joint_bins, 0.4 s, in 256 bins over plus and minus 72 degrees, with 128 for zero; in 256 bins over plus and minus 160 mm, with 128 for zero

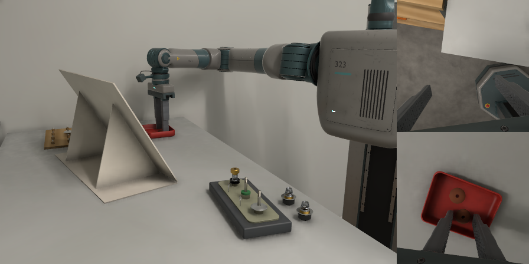R joints 98 105 -94 112 -90 94 12, 331 -653 22, 0 0 -100, -9 -100 0, 40. L joints -16 129 23 122 124 -74 40, 446 371 198, 0 0 -100, 0 -100 0, 128. Torso joints 556. Base. Camera 1051 489 361, -60 -76 -26, -79 62 -1

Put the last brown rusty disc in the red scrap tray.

132 123 133 122 126 135 134 83 128 128 128 128 128 128 128 255 127 128 128 128
